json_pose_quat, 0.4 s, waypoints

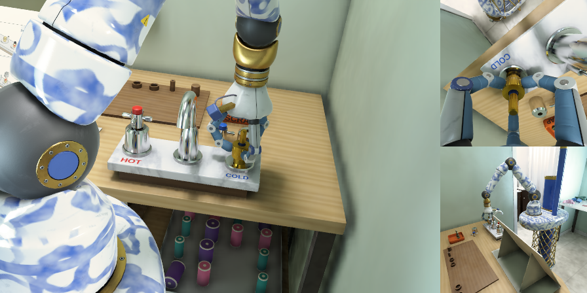R 444 -194 924, 0 -1 -100, 92 40 0, 29, tips 0 -23 132, 20 10 133, -19 11 133. Base. Camera -282 -191 1372, 85 4 -52, 11 -99 10
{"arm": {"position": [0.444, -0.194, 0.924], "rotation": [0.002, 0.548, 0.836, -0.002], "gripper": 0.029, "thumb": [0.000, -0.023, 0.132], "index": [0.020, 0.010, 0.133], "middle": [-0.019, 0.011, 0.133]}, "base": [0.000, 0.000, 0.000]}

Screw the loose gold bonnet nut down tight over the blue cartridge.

{"arm": {"position": [0.444, -0.194, 0.923], "rotation": [0.003, 0.322, 0.947, -0.001], "gripper": 0.036, "thumb": [0.000, -0.027, 0.131], "index": [0.023, 0.012, 0.132], "middle": [-0.022, 0.012, 0.132]}}
